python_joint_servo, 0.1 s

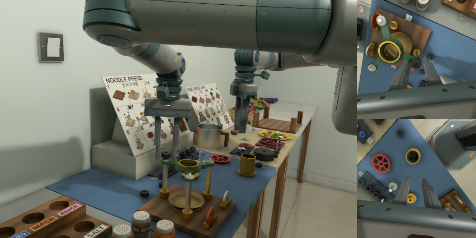R joints 79 52 -87 138 82 -92 49, 415 -222 190, -1 0 -100, -61 79 0, 32. L joints 93 27 -108 110 -93 74 -160, 543 93 154, 0 1 -100, 89 45 0, 36. Torso joints 782. Base. Camera 151 808 449, 44 -87 -22, -89 -46 5
right.servo_j([1.386, 0.899, -1.510, 2.412, 1.433, -1.603, 0.849])
right.gripper.move(0.032)
left.servo_j([1.629, 0.476, -1.877, 1.919, -1.620, 1.295, -2.800])
left.gripper.move(0.036)
torso.move(0.782)
base.move(0.000, 0.000, 0.000)

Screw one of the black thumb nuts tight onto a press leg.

right.servo_j([1.386, 0.899, -1.510, 2.414, 1.432, -1.603, 0.850])
left.servo_j([1.630, 0.481, -1.876, 1.928, -1.627, 1.293, -2.768])
